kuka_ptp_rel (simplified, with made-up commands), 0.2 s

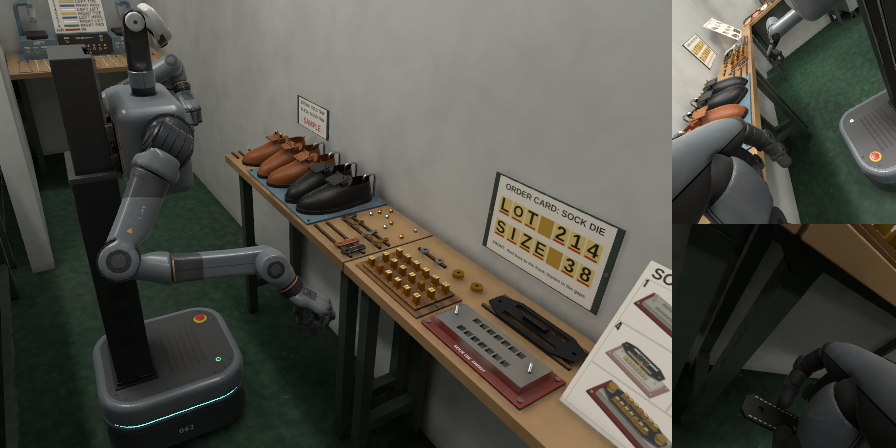R joints -39 24 13 121 14 -53 28, 321 -498 615, -1 0 -100, 85 -52 -1, 8, tips 17 28 108, 25 60 109, 6 45 63, -14 43 57. L joints -44 55 62 129 120 -104 -67, 250 441 876, 2 0 -100, -21 98 0, 45, tips 17 -4 124, 27 -88 125, 6 -44 75, -13 -40 66. Torso joints 508. Base. Camera -140 -1425 1485, 42 77 -48, 88 -47 3

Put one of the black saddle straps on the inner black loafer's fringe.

R: PTP_REL {A1 -0.10, A2 4.40, A3 4.97, A4 4.22, A5 6.27, A6 -5.64, A7 0.07}
R: GRIP(0.0)
L: PTP_REL {A1 0.01, A2 0.02, A3 0.06, A4 0.01, A5 0.05, A6 -0.03, A7 0.04}
L: GRIP(44.7)
